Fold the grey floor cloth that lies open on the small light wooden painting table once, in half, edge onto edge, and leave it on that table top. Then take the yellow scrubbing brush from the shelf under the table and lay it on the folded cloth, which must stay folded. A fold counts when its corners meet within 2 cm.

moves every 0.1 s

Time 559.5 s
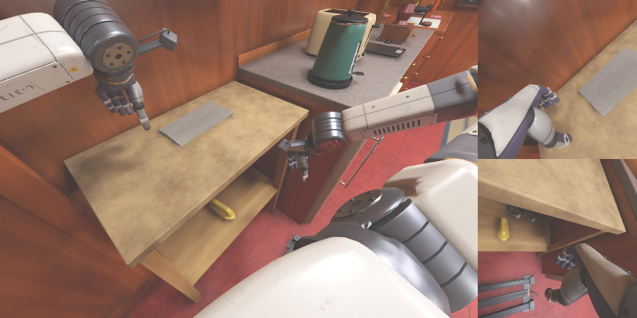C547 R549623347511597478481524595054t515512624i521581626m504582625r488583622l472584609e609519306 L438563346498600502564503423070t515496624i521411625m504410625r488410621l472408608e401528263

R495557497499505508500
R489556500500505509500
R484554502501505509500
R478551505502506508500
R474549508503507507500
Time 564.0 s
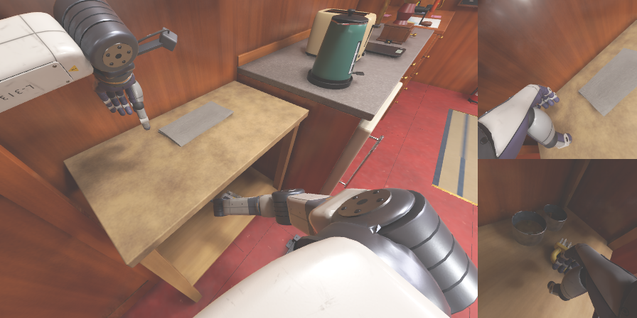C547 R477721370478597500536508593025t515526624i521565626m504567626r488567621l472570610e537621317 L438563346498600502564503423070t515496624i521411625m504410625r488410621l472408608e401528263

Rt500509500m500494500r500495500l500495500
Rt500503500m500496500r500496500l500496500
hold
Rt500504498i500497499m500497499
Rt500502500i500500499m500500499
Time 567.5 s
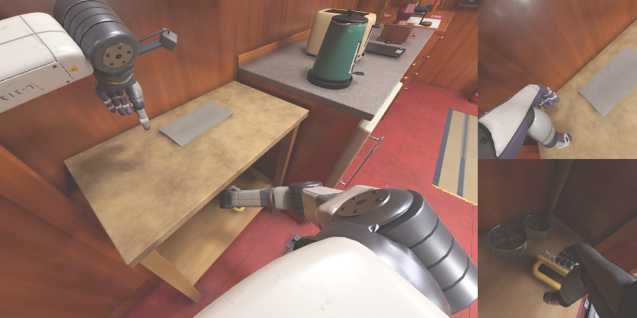C547 R488709376481598506544503590067t515505625i521588626m504587625r487588622l473587610e549617321 L438563346498600502564503423070t515496624i521411625m504410625r488410621l472408608e401528263

R517500516503505498500m500502500
R516500515503505498500e500497504
R514501513502505498500
R513501512502504498500
R510501510502503499500
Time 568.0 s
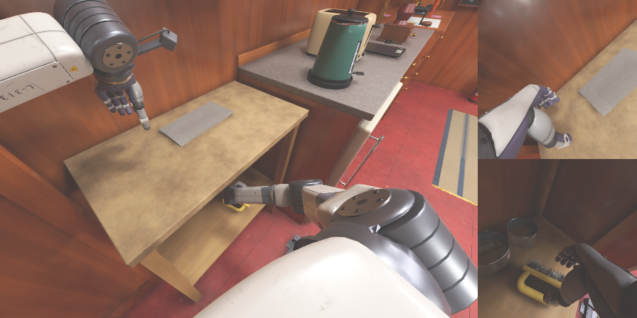C547 R495710383485598512551498586068t515505625i521588626m504588625r487588622l473587610e549616322 L438563346498600502564503423070t515496624i521411625m504410625r488410621l472408608e401528263

R509501509501502499500
hold
R501500501500501500500
hold
R500500500
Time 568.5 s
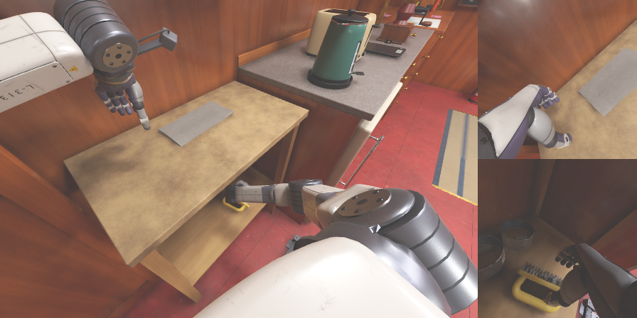C547 R497710385485598513553497585068t515505625i521588626m504588625r487588622l473587610e549616322 L438563346498600502564503423070t515496624i521411625m504410625r488410621l472408608e401528263

hold
R499506501
R498515502
R496521502
R497521503
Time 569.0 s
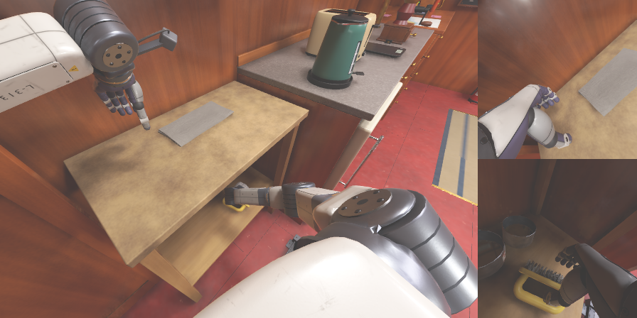C547 R496716386485598512553497585068t515505625i521588626m504588625r487588622l473587610e544618321 L438563346498600502564503423070t515496624i521411625m504410625r488410621l472408608e401528263

R497519502
R498517502
R498515502
R498512502
R499508501
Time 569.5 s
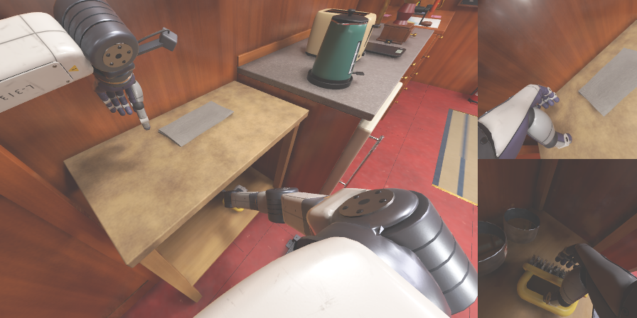C547 R495723387485598512552497585068t515505625i521588626m504588625r487588622l473587610e532620317 L438563346498600502564503423070t515496624i521411625m504410625r488410621l472408608e401528263

hold
hold
hold
Rt500508500i500493500m500492500r500492500l499495499
Rt500511500i500489500m500488500r500488500l499492499
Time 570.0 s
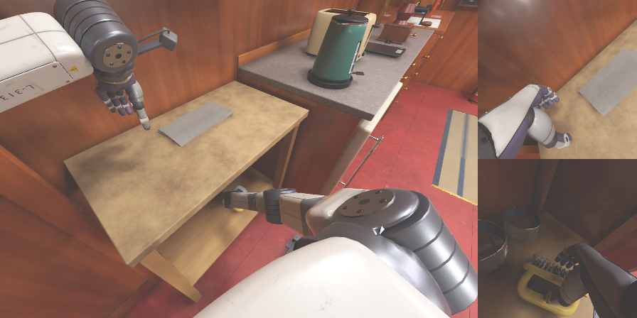C547 R495724387485598513553497585061t515508625i521584626m504584625r487584622l473584610e530620317 L438563346498600502564503423070t515496624i521411625m504410625r488410621l472408608e401528263

Rt500511500i500489500m500488500r500488500l500492499
Rt500510500i500488500m500488500r500488500l500490500
Rt500510500i500487500m500488500r500488500l500487500
Rt500510500i500487500m500488500r500488500l500488500
Rt500501500i500489500m500494500r500491500l500491500
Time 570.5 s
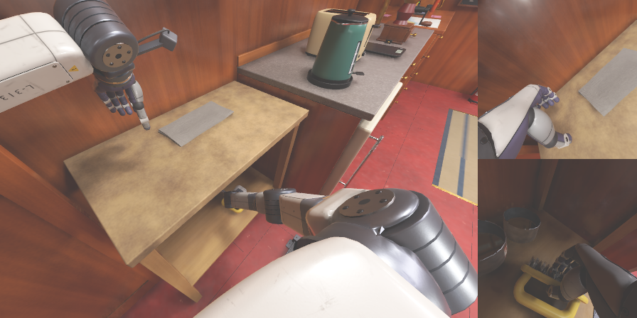C547 R495724387485598513553497585034t515518625i521567626m504568626r487567622l472567609e530620317 L438563346498600502564503423070t515496624i521411625m504410625r488410621l472408608e401528263

Rt501519495i499493497m500498498r500497499l500498500
Rt503536488i499487494m501496497r500496498
Rt504545482i499483492m501493496
Rt503540484i499479492m501491496r501494498l500501500
Rt502539484i499474491m500487496r501493498l500498500
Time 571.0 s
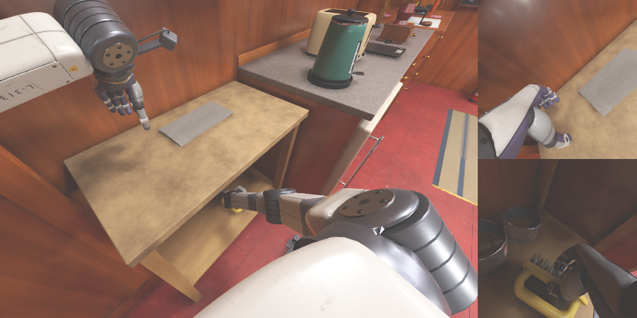C547 R495724387485598513553497585031t517524624i520570625m504569625r487568622l472566609e530620317 L438563346498600502564503423070t515496624i521411625m504410625r488410621l472408608e401528263

Rm500486496
hold
Rt501539484
hold
R500498500
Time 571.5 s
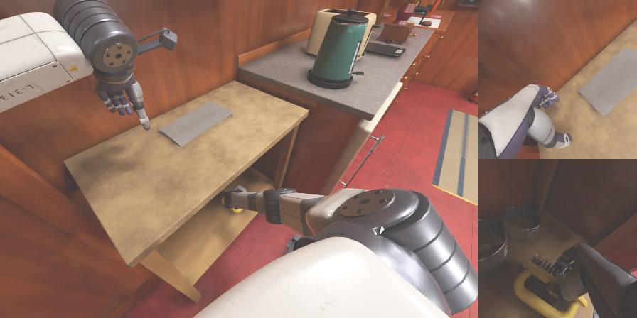C547 R495724387485598513553497585030t517523624i519569625m503568626r487567622l472564609e530620317 L438563346498600502564503423070t515496624i521411625m504410625r488410621l472408608e401528263

R500494500
R501490500t500539484i501474491
R501486499
R503482497
R505479495t499540484e531494509
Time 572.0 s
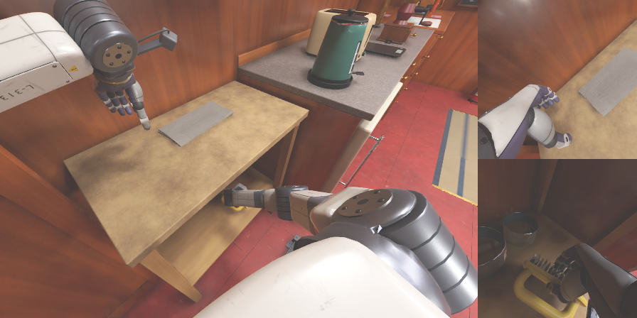C547 R495718386485598513553497585030t517523624i520569626m503568626r487567622l472564609e539619319 L438563346498600502564503423070t515496624i521411625m504410625r488410621l472408608e401528263

R506481495e528493509
R505488496e517495505
Ri500475491l501497499e507498502
hold
hold
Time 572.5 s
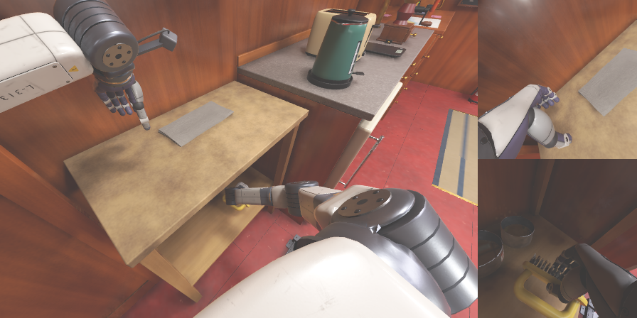C547 R497714384485598513553497585031t516523624i521568626m504568626r487567622l473564609e547617321 L438563346498600502564503423070t515496624i521411625m504410625r488410621l472408608e401528263

R510494497499497500500t499540483l500499500
R521489493498495500500
R533482490497493499500
R537477486496491499500
R542471484496489499500
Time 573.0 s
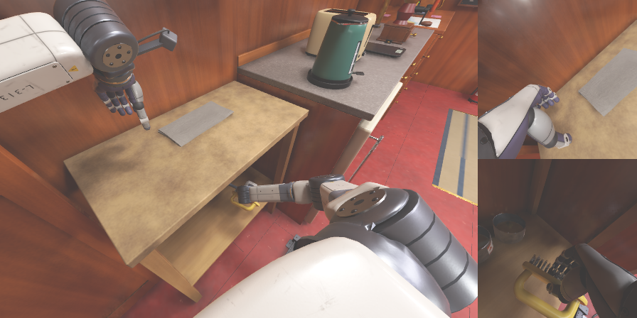C547 R508707380485599508545499590031t516522624i521568626m504568626r487567622l472564609e564612323 L438563346498600502564503423070t515496624i521411625m504410625r488410621l472408608e401528263

R543467483495489500500e559461506
R542463482494488499500e555454506
R540461481494488499500e550451504
R537459481494488499500e545448502
R534456481494488499500
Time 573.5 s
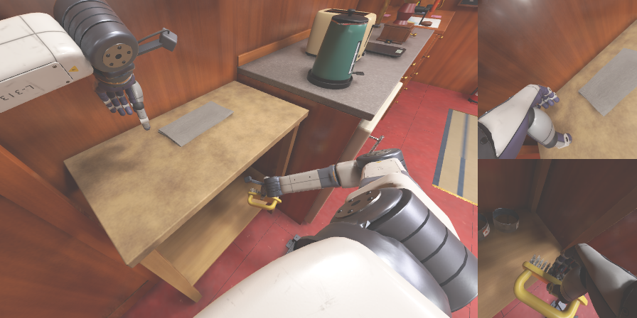C547 R530687370487599495524508597031t516522624i521568626m504568626r487567622l472564609e591589325 L438563346499600502564503423070t515496624i521411625m504410625r488410621l472408608e401528263

R530453481495488498500t498540484i499476492l500498500
R528452480495487498500
R525450481495487498500
R522448481495488498500
R517447482495489498500
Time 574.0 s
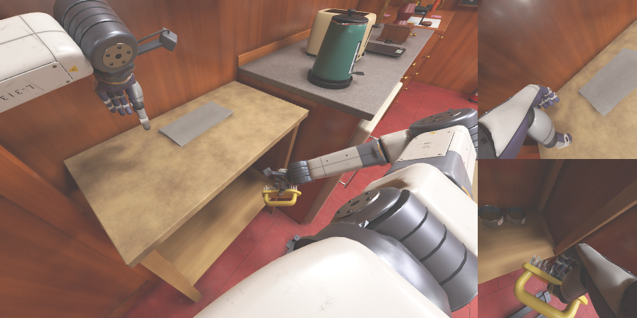C547 R543662359493599485503515599031t515522624i522568626m504568626r487567622l472565609e606560322 L438563346498600502564503423070t515496624i521411625m504410625r488410621l472408608e401528263

R514445483495488497500
R511443484496488497500
R508443484496488497500
R505443485497489497500
R501443487497489498500
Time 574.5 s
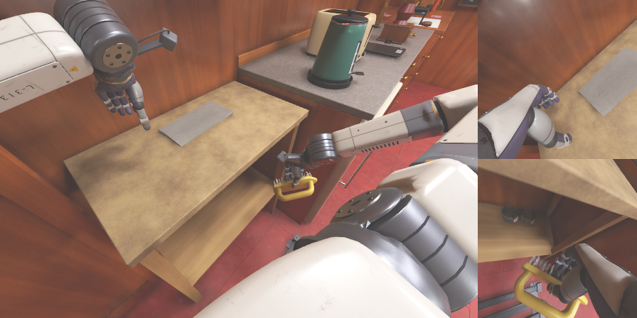C547 R548633351502598479485521596031t515522624i522568626m504568626r487567622l472565609e610531312 L438563346498600502564503423070t515496624i521411625m504410625r488410621l472408608e401528263

R497442489498488498500e496451473
R494442490498488498500
R489442492499489498500
R485442495500489498500
R479444498501489499500
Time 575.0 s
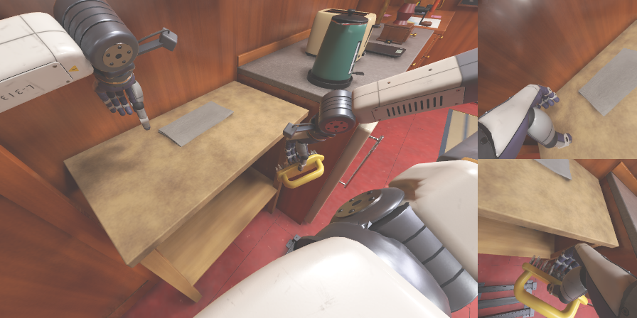C547 R544604347510597479466523591031t515522624i522568626m504568626r487567622l472565609e607508299 L438563346498600502564503423070t515496624i521411625m504410625r488410621l472408608e401528263

R474447502501489500500
R469451506501489500500
R465455510502489501500
R460461514502489503500
R456466518502490504500
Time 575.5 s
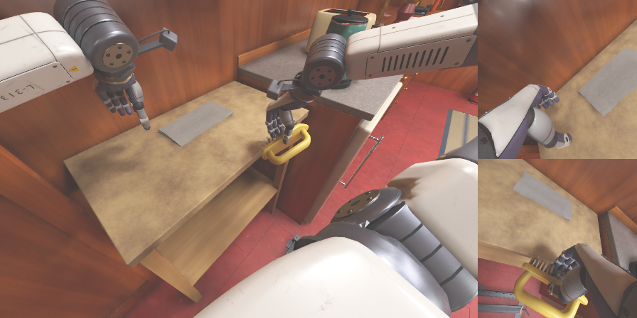C547 R528583350512598484450520585031t515522624i522568626m504568626r487567622l472565609e604505300 L438563346498600502564503423070t515496624i521411625m504410625r488410621l472408608e401528263

R454472522502491505500e481502533
R452476524502491505500e474496533
R450480526502491506500e470494532
R450485527502491507500e467493531
R450489529501492507500
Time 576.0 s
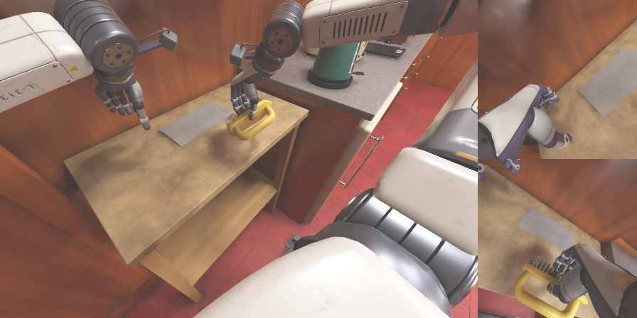C547 R502571364505599489435512575031t515522624i522568626m504568626r487567622l472565609e591504316 L438563346498600502564503423070t515496624i521411625m504410625r488410621l472408608e401528263

R451493530501492507500
R450496531501492508500
R450498532501493508500
R451502532500493508500
R452505532500493507500
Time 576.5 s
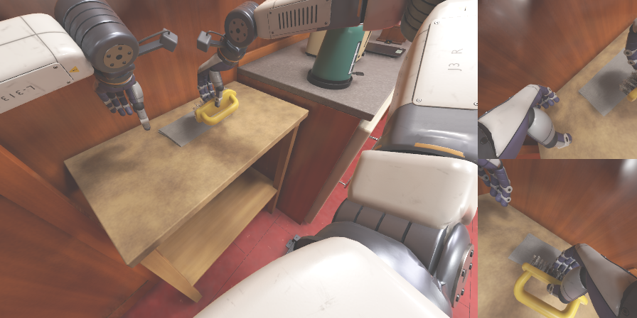C547 R476571379494599488424503565031t515522624i522568626m504568626r487567622l472565610e571505331 L438563346498600502564503423070t515496624i521411625m504410625r488410621l472408608e401528263

R456509531500494507500
R460511528500495506500
R468514523500497505500
R474516518500498504500
R482517513
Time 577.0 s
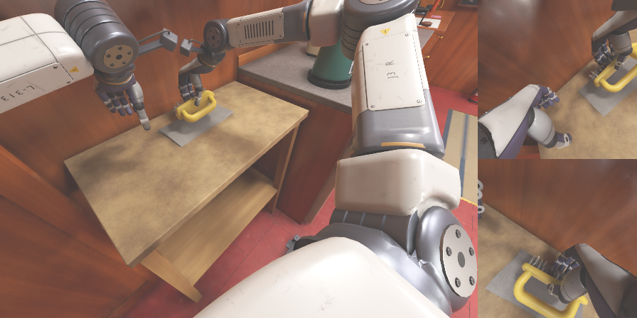C547 R458577391487598486420498560031t515522624i522568626m504568626r487567622l472565610e555514342 L438563346498600502564503423070t515496624i521411625m504410625r488410621l472408608e401528263

R488517509500499502500
R493516506500499501500
R496515504
R497512502
R499510501t501540484m501488495r501493498l500497499
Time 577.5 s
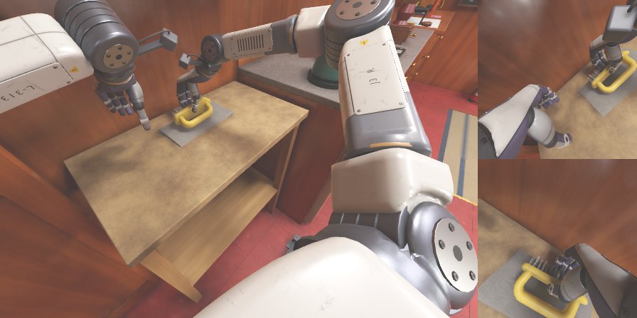C547 R455585394486598486419497559031t515522624i522568626m504568626r487567622l472565609e551519345 L438563346498600502564503423070t515496624i521411625m504410625r488410621l472408608e401528263

R500508500
R500507500
hold
hold
hold
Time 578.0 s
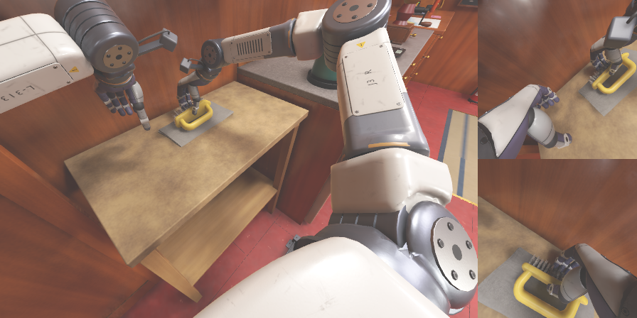C547 R455587394486598486419497559031t515522624i522568626m504568625r488567622l472564609e550520346 L438563346498600502564503423070t515496624i521411625m504410625r488410621l472408608e401528263

hold
Rt499531490i499482495m500491497r501495498l500498500
Rt499511498i499494499m500497499r500498499l500499500
Rt500499500i500501500m500501500r500501500l500501500
Rt500497500i500503500m500503500r500503500l500503500
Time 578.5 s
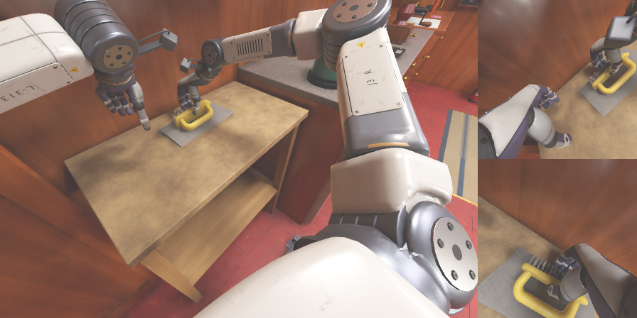C547 R455587394486598486419497559034t516520625i521569626m504569625r488568622l473565609e550520346 L438563346498600502564503423070t515496624i521411625m504410625r488410621l472408608e401528263

Rt500496500i501505500m500505500r500505500l500504500
Rt500489499i500513499m500513500r500513500l500516500
R500500500t500492500i500510500m500510500l500516500
Rt500496500m500506500r500507500
Rt500501500i499501500
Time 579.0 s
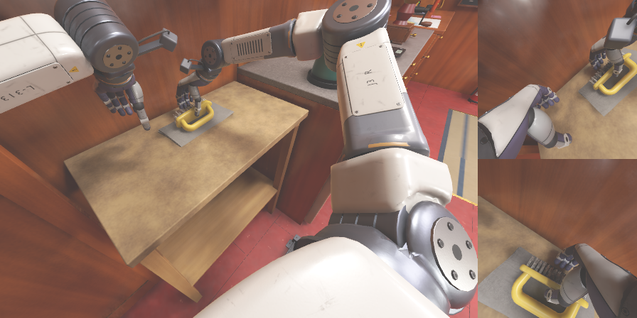C547 R455587394486598486419497559055t515511624i522581626m504581626r488581622l473582609e550520346 L438563346498600502564503423070t515496624i521411625m504410625r488410621l472408608e401528263

Rt500502500
R500499500
R500492500t500501500
R500484500
R501476500
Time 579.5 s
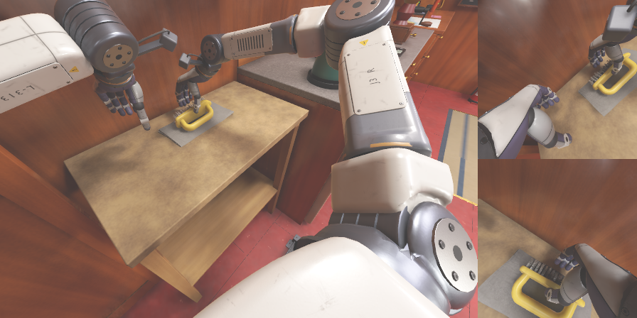C547 R455584394486598486419497559053t515512624i521581626m504581626r488581622l473583609e551519345 L438563346498600502564503423070t515496624i521411625m504410625r488410621l472408608e401528263

R502471499
R507465499
R512463498
R518465497
R522472495
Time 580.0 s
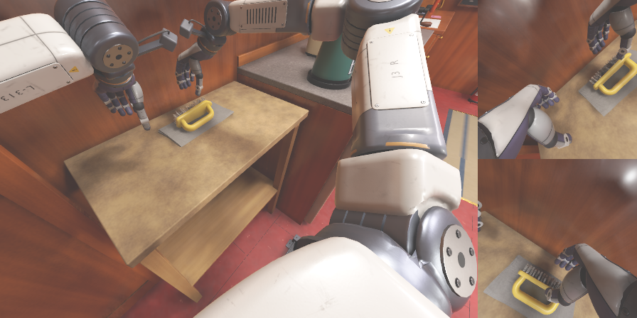C547 R461566393486598486420497559053t515513624i521581626m504581626r488581622l473583609e556514342 L438563346499600502564503423070t515496624i521411625m504410625r488410621l472408608e401528263

R523480495e522494491
R522485496500500501500e520495492
R513492498
hold
R500501500
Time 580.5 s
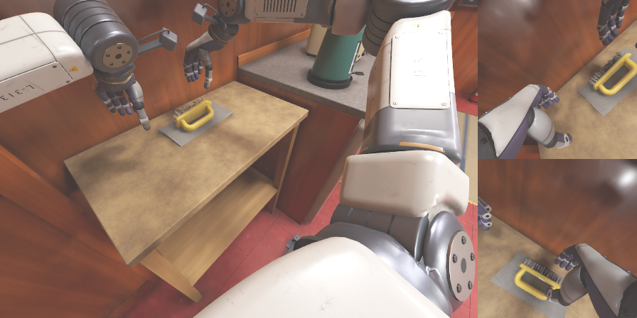C547 R468561391485598487420496559053t515513624i521581626m504581626r488581622l473583609e563512339 L438563346498600502564503423070t515496624i521411625m504410625r488410621l472408608e401528263

hold
hold
hold
hold
hold
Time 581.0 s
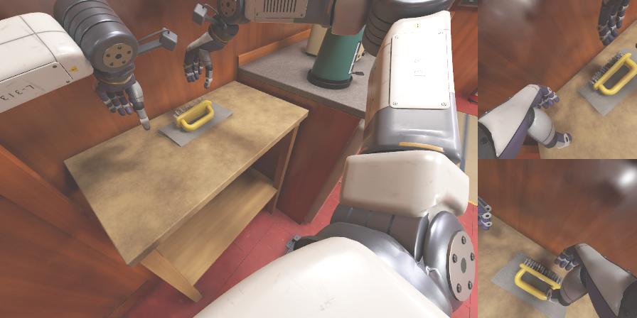C547 R468561391485598486420496559053t515513624i521581626m504581626r488581622l473583609e563512339 L438563346498600502564503423070t515496624i521411625m504410625r488410621l472408608e401528263

hold
hold
hold
hold
hold
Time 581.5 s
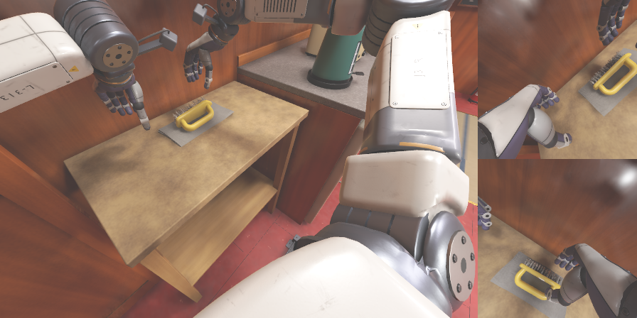C547 R468561391485598486420496559053t515513624i521581626m504581626r488581622l473583609e563512339 L438563346498600502564503423070t515496624i521411625m504410625r488410621l472408608e401528263

hold
hold
hold
hold
hold
